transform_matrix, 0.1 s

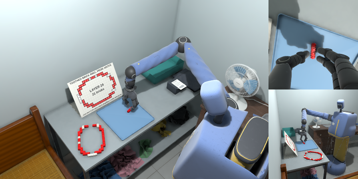R 739 -178 837, -3 -1 -100, -100 -2 3, 23, tips 0 -23 177, 15 22 178, -15 22 178. Base. Camera -61 921 2320, 41 -59 -69, -80 -60 3
matrix: 0.019 -0.999 -0.032 0.739 -1.000 -0.019 -0.006 -0.178 0.005 0.032 -0.999 0.837; gripper: 0.023; thumb: 0.000 -0.023 0.177; index: 0.015 0.022 0.178; middle: -0.015 0.022 0.178
base: 0.000 0.000 0.000

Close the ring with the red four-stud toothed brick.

matrix: 0.021 -0.999 -0.033 0.738 -1.000 -0.021 -0.007 -0.177 0.006 0.033 -0.999 0.825
base: 0.000 0.000 0.001
